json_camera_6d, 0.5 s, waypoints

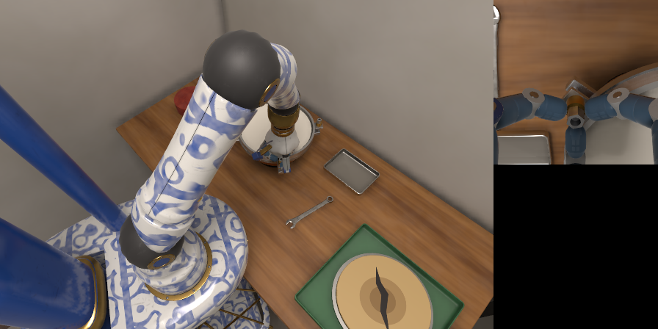R 101 -9 899, 7 55 83, -19 -81 55, 18, tips 0 -17 133, 15 9 133, -15 8 132. Base. Camera 1642, -7 -55 -83
{"arm": {"position": [0.101, -0.009, 0.899], "rotation": [-0.979, 0.197, -0.053, -0.193, -0.810, 0.554], "gripper": 0.018, "thumb": [0.000, -0.017, 0.133], "index": [0.015, 0.009, 0.133], "middle": [-0.015, 0.008, 0.132]}, "base": [0.000, 0.000, 0.000]}

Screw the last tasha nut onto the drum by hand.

{"arm": {"position": [0.101, -0.009, 0.899], "rotation": [-0.192, 0.828, -0.527, -0.979, -0.127, 0.158], "gripper": 0.018, "thumb": [0.000, -0.017, 0.132], "index": [0.014, 0.008, 0.132], "middle": [-0.015, 0.009, 0.132]}, "base": [0.000, 0.000, 0.000]}
